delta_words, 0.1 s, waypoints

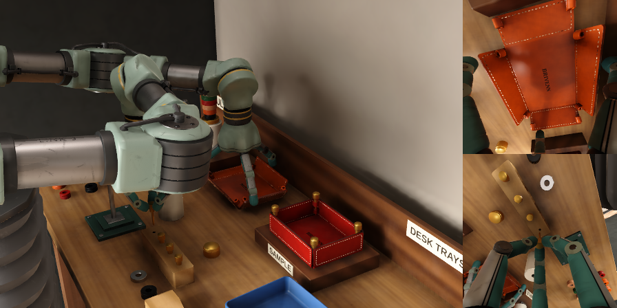R -174 585 1021, 0 100 0, -84 0 54, 9, tips 0 -13 146, 11 6 147, -10 6 147. L -4 660 1223, 1 100 0, 72 -1 69, 142, tips 0 102 134, 88 -51 134, -89 -51 134. Base. Camera 686, -2 43 90, 100 4 0

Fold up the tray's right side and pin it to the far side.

R right 0 tipaway 0 close 9t500510495i487491491m513493492 L right 1 down 8 away 3 ccw 1t500496503i498501501m503502502 B500500500
